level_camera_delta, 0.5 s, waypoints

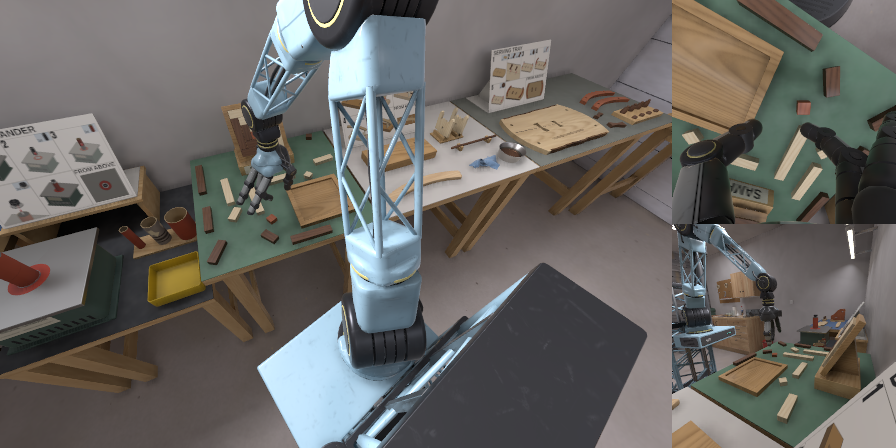R -202 624 629, -3 100 -4, -69 -5 -72, 51, tips 0 -42 176, 30 125 157, 0 33 178, -30 125 157. Base. Camera 748, 0 79 61, 100 0 0

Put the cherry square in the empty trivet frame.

R461550468500497501489t500507500i500500500m500497499r500500500 B500500500
